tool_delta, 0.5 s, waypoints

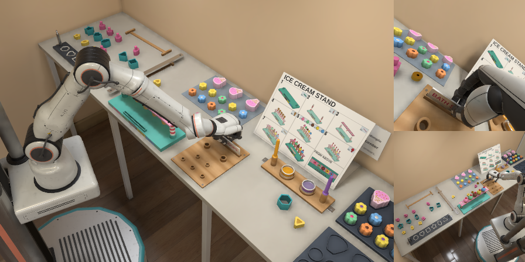R 120 1150 1116, 20 97 17, 72 -26 64, 1, tips 21 53 176, 33 76 178, 10 75 178, -14 57 86, -30 57 78. Base. Camera 1204, 0 70 71, 100 0 0

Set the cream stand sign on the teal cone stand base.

R499513453500500500499t501507498i499498499m500496498r499503495l500501496 B500500500
